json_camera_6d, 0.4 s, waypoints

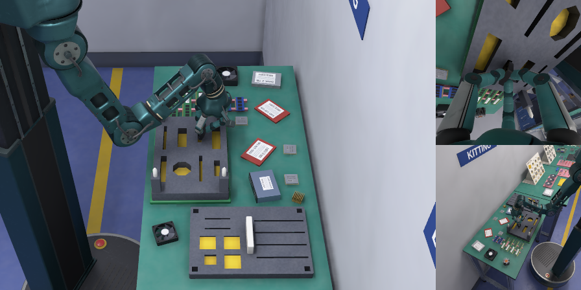R -46 -53 1822, -30 62 73, -95 -17 -25, 10, tips 0 -16 152, 11 6 150, -10 6 151. Base. Camera 1351, 1 -70 -71
{"arm": {"position": [-0.046, -0.053, 1.822], "rotation": [0.030, 0.767, -0.641, -0.953, -0.171, -0.250], "gripper": 0.010, "thumb": [0.000, -0.016, 0.152], "index": [0.011, 0.006, 0.150], "middle": [-0.010, 0.006, 0.151]}, "base": [0.000, 0.000, 0.000]}

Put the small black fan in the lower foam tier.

{"arm": {"position": [-0.052, -0.052, 1.828], "rotation": [0.047, 0.765, -0.642, -0.965, -0.132, -0.228], "gripper": 0.000, "thumb": [0.000, -0.003, 0.147], "index": [0.009, 0.000, 0.148], "middle": [-0.007, -0.001, 0.149]}, "base": [0.000, 0.000, 0.001]}
